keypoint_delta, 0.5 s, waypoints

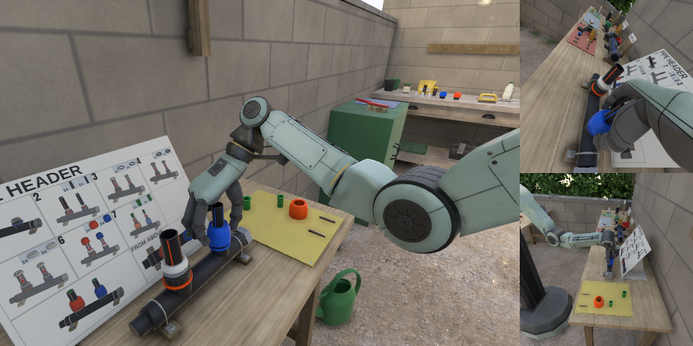R -85 368 478, 0 100 0, -81 0 -58, 54, tips 19 20 149, 31 92 150, 9 92 150, -13 49 79. Base. Camera 475, 1 43 90, 100 -2 0

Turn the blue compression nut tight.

R501499500464500525534500472t500500500i500500500r500500499 B500500500
